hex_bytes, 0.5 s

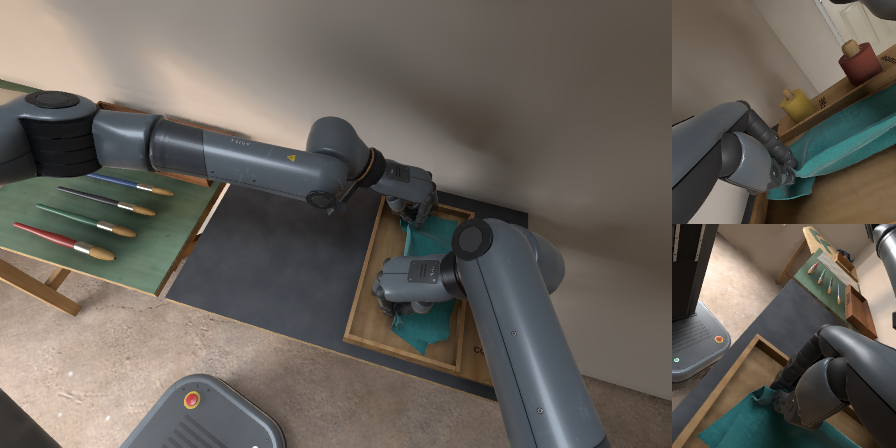R 119 542 183, 0 100 0, -96 0 27, 0, tips 15 37 122, 24 50 125, 6 50 124, -13 47 121. L 174 538 351, 34 94 -3, -94 34 8, 0, tips 14 -40 124, 24 -51 125, 6 -52 126, -13 -47 121. Base. Camera 1438, 4 85 53, 100 -5 0

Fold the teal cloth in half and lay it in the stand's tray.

8038B8895800800800FFF8008008008008008008008008008008008007D18DB847800800800FFF800800800800800800800800800800800800800800800
